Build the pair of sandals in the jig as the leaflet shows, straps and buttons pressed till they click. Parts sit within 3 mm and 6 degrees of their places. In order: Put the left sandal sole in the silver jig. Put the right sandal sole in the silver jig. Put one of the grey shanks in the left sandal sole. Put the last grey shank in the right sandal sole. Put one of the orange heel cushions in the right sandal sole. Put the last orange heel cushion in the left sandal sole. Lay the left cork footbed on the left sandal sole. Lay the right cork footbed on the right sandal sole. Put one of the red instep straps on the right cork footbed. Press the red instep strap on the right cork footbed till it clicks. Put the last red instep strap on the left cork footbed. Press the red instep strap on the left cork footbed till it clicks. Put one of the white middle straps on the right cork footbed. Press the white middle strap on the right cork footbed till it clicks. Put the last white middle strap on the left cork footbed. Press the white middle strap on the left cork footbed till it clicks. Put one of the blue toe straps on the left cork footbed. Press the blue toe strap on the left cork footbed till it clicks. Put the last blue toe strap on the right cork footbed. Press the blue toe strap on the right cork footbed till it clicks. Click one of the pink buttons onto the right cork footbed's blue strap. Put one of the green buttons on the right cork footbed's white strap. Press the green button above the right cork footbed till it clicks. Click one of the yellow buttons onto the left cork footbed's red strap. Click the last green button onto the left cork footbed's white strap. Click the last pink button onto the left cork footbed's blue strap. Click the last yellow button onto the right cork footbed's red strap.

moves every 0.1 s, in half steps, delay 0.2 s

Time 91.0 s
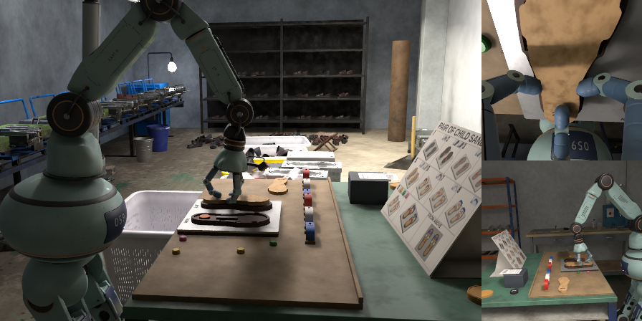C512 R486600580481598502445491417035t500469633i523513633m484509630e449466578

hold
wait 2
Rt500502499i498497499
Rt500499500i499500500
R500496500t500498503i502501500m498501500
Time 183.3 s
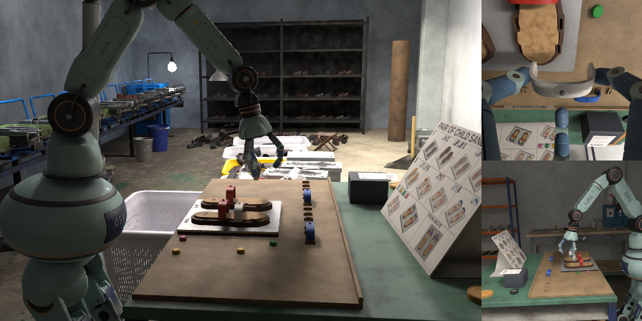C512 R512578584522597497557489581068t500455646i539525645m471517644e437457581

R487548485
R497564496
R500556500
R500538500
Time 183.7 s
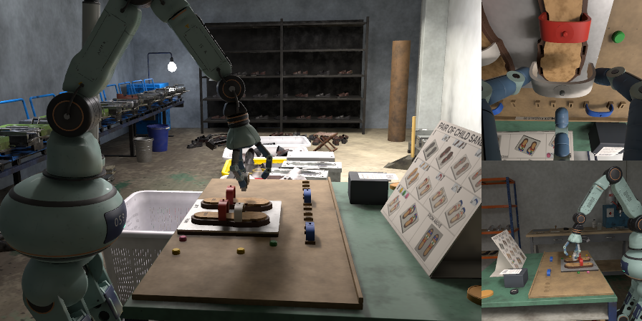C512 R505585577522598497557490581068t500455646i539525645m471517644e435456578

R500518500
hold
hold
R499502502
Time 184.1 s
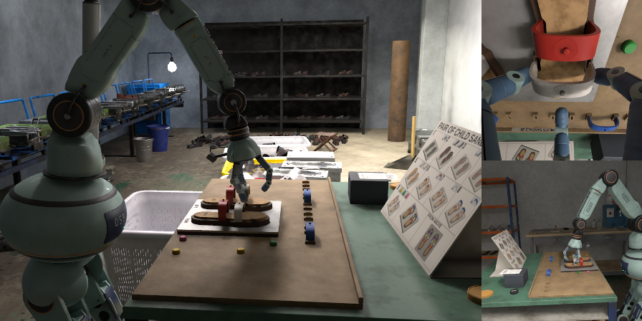C512 R506592577521598497557490581068t500455646i539525645m471517644e441460578

R499506502
R500506500
R500504500
R500504500
R498508499
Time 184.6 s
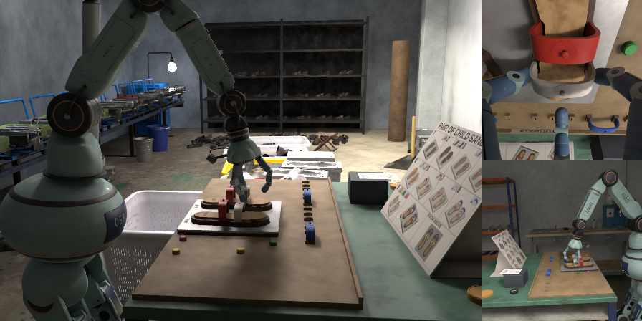C512 R505593578521598497557490581068t500455646i539525645m471517644e442460578

R500508500
R500506500
hold
hold
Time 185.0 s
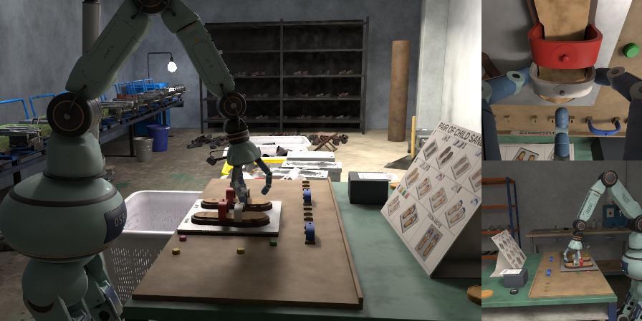C512 R505595578521598497557490581068t500455646i539525645m471517644e443461578

hold
Rt500505499i496495499
Rt500499500i500500501
Rt500498501i502501502m498501503
Rt500496501i504502501m496502503
Rt500491501i508503501m489507503
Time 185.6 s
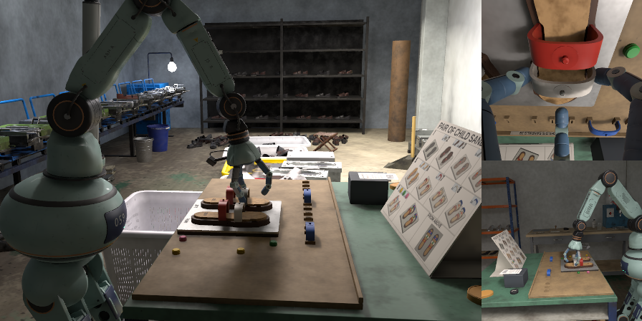C512 R505595578521598497557490581069t500454645i540525645m471517644e443461578

Rt500493500i506502500m488507501
Rt500496500i504500500m489506500
Ri500499500m493504500
Rt500501500m496502500
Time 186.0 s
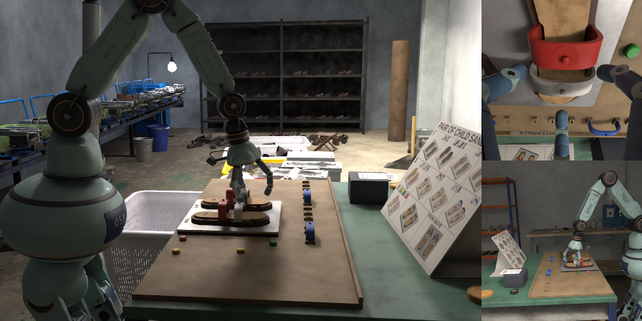C512 R505595578521598497557490581086t500446647i546528647m462522647e443461578

Rm497502500
R500492500
R500480500
R493468501501500503500
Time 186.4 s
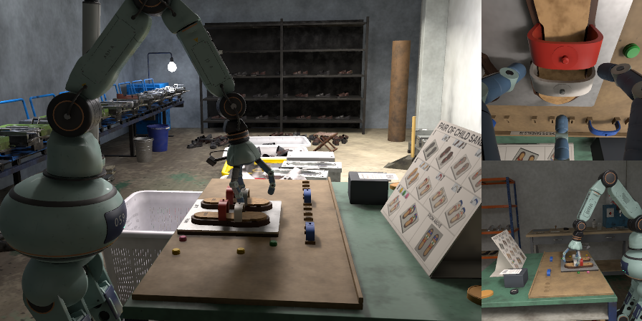C512 R505595578521598497557490581091t500446647i547527647m455526647e443461578

R479458501501500507500
R461466503500498513500
R444482506502498519500
R437496505503500521500
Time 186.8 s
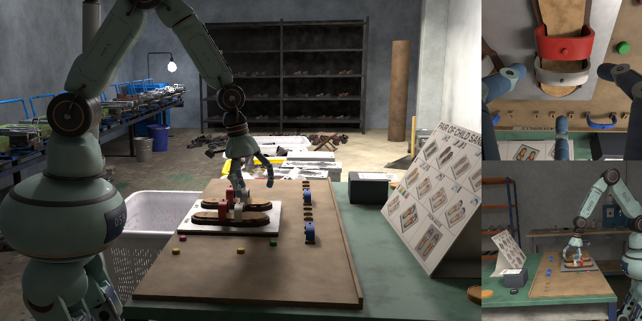C512 R503588578519598497557491581091t500446647i546527647m454527647e438457578

R442500505503500521500
R458502504503498517500
R477506502502500510500
R491512500500500504500
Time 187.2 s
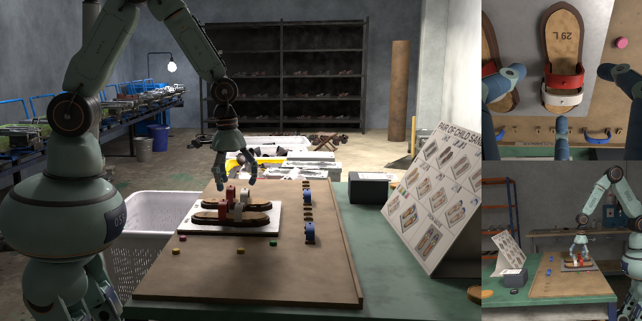C512 R490586579505600499558498582091t500446647i546527647m454527647e433455578

R498518499
R500522500
R499524502
R499526502
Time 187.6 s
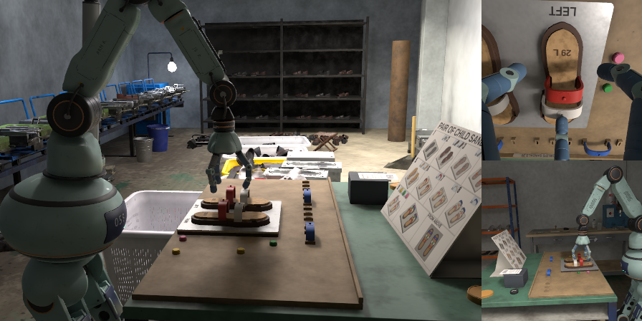C512 R487588579501600500557500582092t500446647i546527647m453527646e435455578

hold
R498520499
Rm501500503
Rm501500504
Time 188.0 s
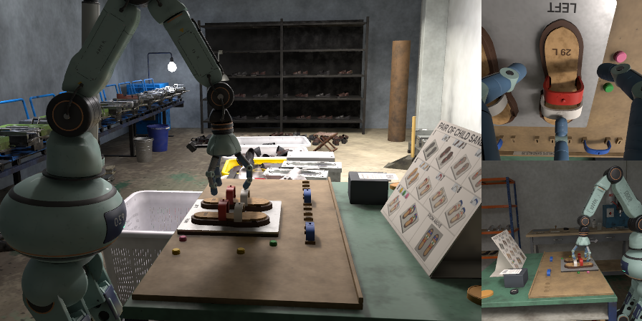C512 R487589579505600500557498582092t500446647i546527647m453526644e435455578

R498510499t500501500i499499500m502500503
R498494499m502500504
R502476501t500501500
R505454503t500501500m503499502
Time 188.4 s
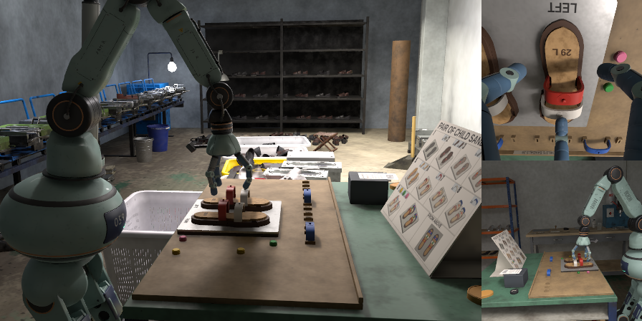C512 R487589579505600499557498582092t500446647i546527647m453527645e434455578

R522454506501500503500m501499499
R547474514501500498500
R575494523500502496500
R600500531499502493500
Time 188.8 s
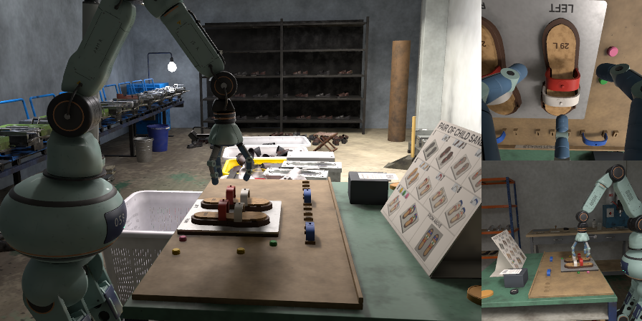C512 R489581580502600500557499582089t500447647i546526647m455526648e431453578

R615500534500502491500
R617500535498500490500
R618500536498500490500
R620500536499502488500
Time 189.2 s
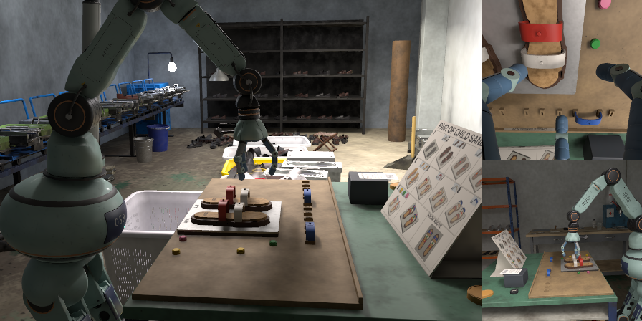C512 R509580586506600499558497581089t500447647i546526647m455526647e441459581

R618500536501502489500
R615500534501500489500
R597502530499500488500
R570508521
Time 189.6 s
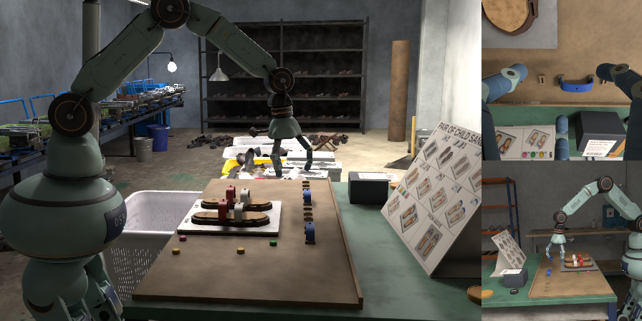C512 R536580593512599498559495581089t500447647i546526647m455526647e455472585

R543524512501500494500
R520546505
R506552501
R502542501
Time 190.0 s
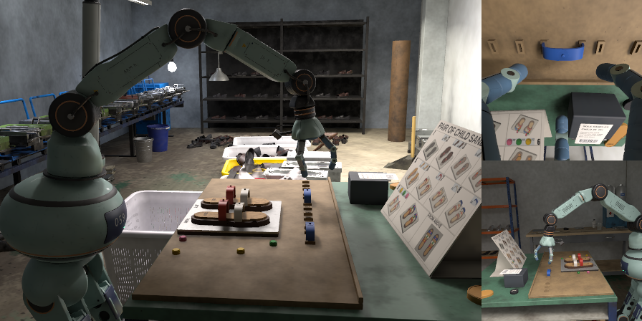C512 R552583598516599498558492581089t500447647i546526647m455526647e464483588

R500526500
hold
hold
hold
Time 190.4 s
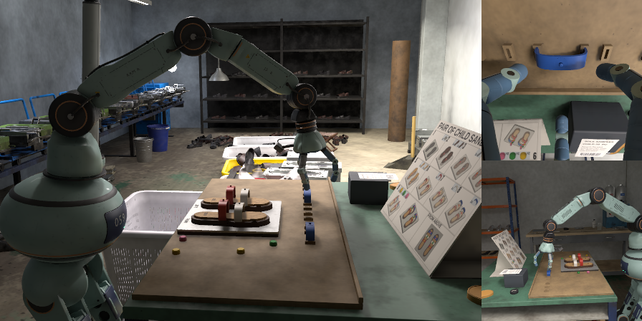C512 R553592598517598498558491581089t500447647i546526647m455526647e466487588

R498508499
R498518499
R501532498
R503538499
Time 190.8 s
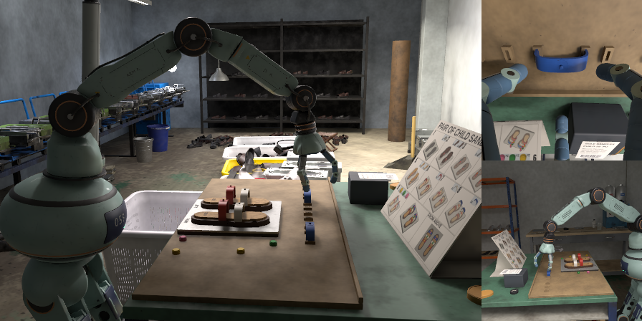C512 R552593598517598498558491581089t500447647i546526647m455526647e466487588

R500532500
R498522499
R500510500
hold
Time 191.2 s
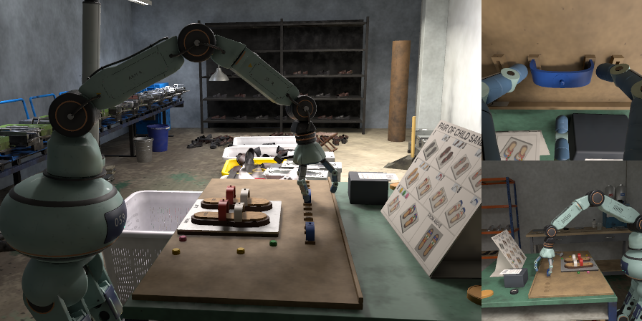C512 R552600598517598498558491581089t500447647i546526647m455526647e469491589

hold
Rt500506500i495497500m505497500
Rt500505499i499499500m501499500
Rt500505500i494496500m506496500
Rt500504500i496498500m504498500
